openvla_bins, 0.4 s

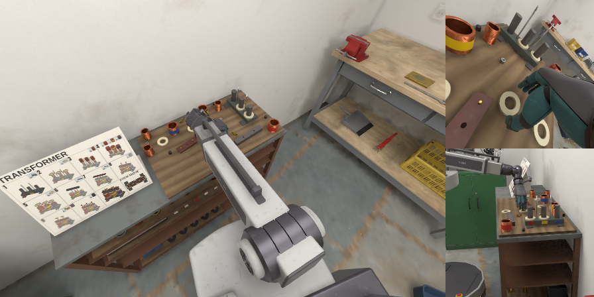R -36 -78 1006, 0 57 82, 78 -51 35, 67, tips 15 6 122, 21 89 123, 4 89 123, -12 89 119, -28 90 104. Base. Camera 837, 0 -57 -82

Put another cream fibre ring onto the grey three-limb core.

126 134 144 128 129 129 185 128 128 128 128 128 128 128 128 128 128 128 128 128 128 128 128 128 128
